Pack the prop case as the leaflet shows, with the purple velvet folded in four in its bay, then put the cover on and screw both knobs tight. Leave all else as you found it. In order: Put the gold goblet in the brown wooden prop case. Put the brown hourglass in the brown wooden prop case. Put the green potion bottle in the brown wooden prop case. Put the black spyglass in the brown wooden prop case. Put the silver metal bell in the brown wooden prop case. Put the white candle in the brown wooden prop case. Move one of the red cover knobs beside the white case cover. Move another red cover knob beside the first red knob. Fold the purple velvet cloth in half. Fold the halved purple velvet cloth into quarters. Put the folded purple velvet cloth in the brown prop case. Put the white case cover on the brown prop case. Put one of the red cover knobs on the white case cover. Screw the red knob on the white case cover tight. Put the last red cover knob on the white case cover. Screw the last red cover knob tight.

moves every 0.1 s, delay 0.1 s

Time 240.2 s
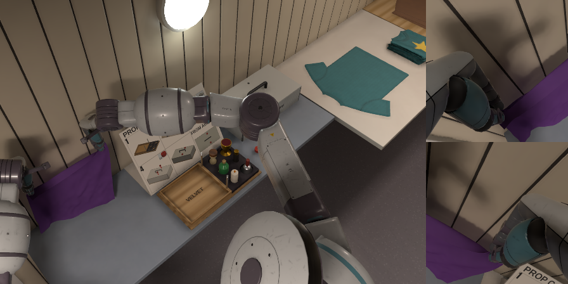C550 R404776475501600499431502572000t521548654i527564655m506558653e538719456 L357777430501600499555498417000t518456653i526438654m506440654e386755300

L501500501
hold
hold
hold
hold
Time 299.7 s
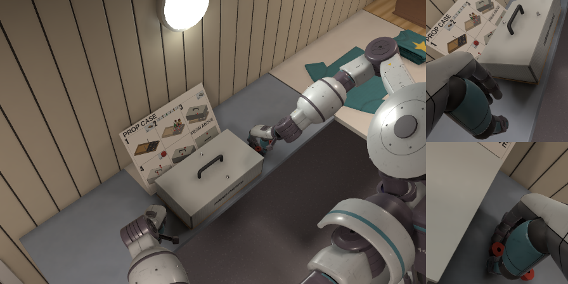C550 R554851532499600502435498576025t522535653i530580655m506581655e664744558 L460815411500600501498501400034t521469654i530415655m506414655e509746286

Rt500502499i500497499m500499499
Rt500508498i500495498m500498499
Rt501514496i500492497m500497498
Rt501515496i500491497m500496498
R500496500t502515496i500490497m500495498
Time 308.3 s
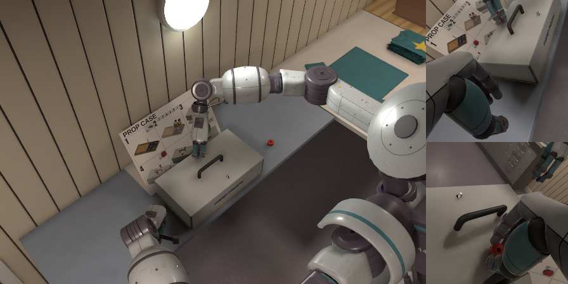C550 R493821506500600499481499402019t522537653i530577655m506578655e604758533 L460815411500600500498500400034t521469654i530415655m506414655e509746286

R500503501
hold
R499502500
hold
R500502501t500514496
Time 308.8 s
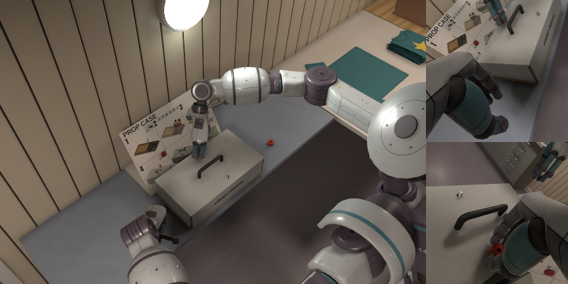C550 R493822506500600499481499402019t522537653i530577655m506578655e603758533 L460815411500600500498500400034t521469654i530415655m506414655e509746286

R500502501
hold
R499502501
hold
hold
R499503501
hold
R500503500
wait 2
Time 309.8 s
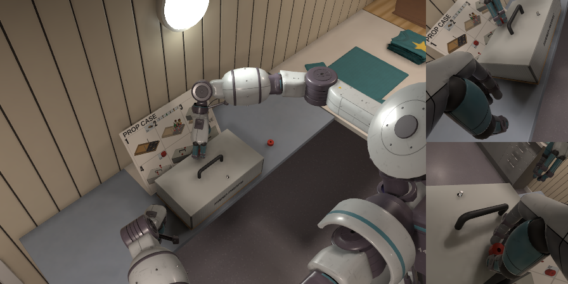C550 R493823506500600499481499402019t522537653i530577655m506578655e604759533 L460815411500600500498500400034t521469654i530415655m506414655e509746286

R500502500
hold
R499500501
hold
R500500501
R500499500
hold
R500501500
hold
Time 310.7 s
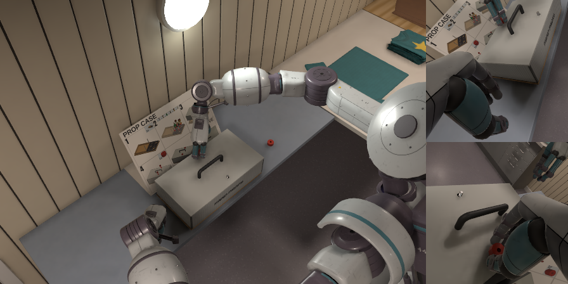C550 R493823506500600499481499402019t522537653i530577655m506578655e604759533 L460815411500600500498500400034t521469654i530415655m506414655e509746286

R500502500
R500503500
R500504500
R500503500
R500502499
R499501500
hold
R499502500
R500503500
hold
R499503500
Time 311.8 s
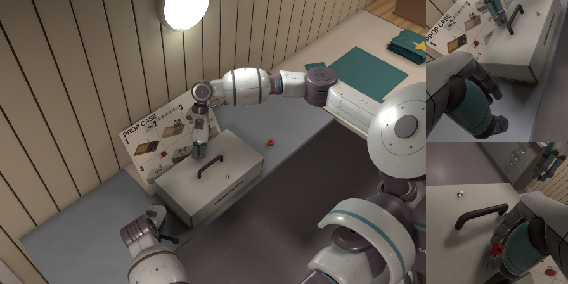C550 R493823506500600499481499402019t522537653i530576655m506577655e604759533 L460815411500600500498500400034t521469654i530415655m506414655e509746286

R498502500
R499501501
R500502500
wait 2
R500503500
hold
R499501501
R499501502
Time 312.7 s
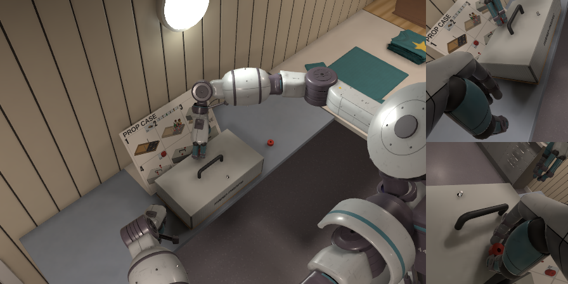C550 R493823506500600499481499402019t522537653i530576655m506578655e604759533 L460815411500600500498500400034t521469654i530415655m506414655e509746286

R499501502
R499500503
R501500501
R501501500
hold
R501502500
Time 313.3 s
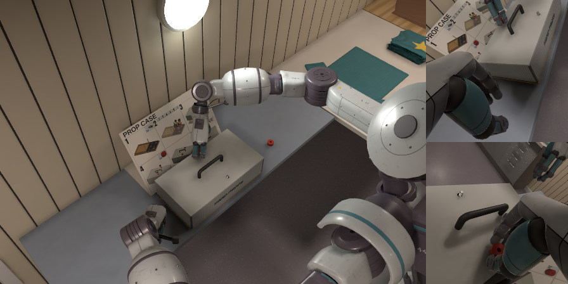C550 R493823506500600499481499402019t522538653i530577655m506578655e604759533 L460815411500600500498500400034t521469654i530415655m506414655e509746286

R500503500
R500503501
R501502502
R501501502
R501501500
hold
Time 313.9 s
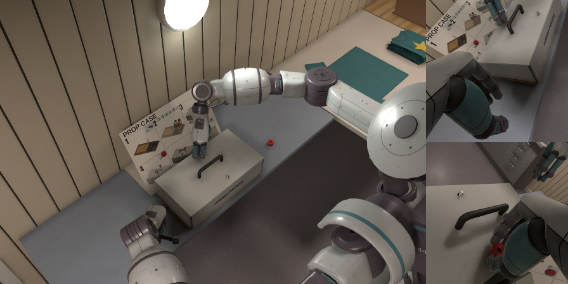C550 R493823506500600499481499402019t521538653i530577655m506578655e604760533 L460815410500600500498500400034t521469654i530415655m506414655e509746286

R500502500
hold
R500503500
R501503500
R502501500
R501501500
R499502500
